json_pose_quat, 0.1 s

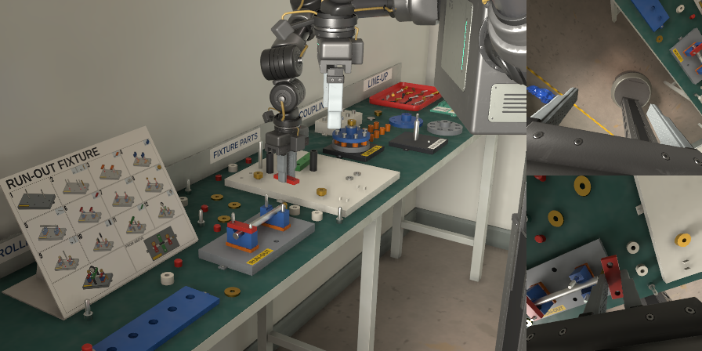R 465 -237 104, 0 0 -100, -68 -73 0, 21. L 400 330 442, 0 0 -100, 0 -100 0, 110. Base. Camera 486 1482 781, 2 -93 -37, -100 -2 0
{"right": {"position": [0.465, -0.237, 0.104], "rotation": [0.000, 0.931, -0.364, 0.002], "gripper": 0.021}, "left": {"position": [0.400, 0.330, 0.442], "rotation": [0.000, -1.000, 0.000, 0.000], "gripper": 0.110}, "base": [0.000, 0.000, 0.000]}

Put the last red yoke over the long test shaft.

{"right": {"position": [0.483, -0.189, 0.112], "rotation": [0.001, 0.945, -0.328, 0.001], "gripper": 0.000}}
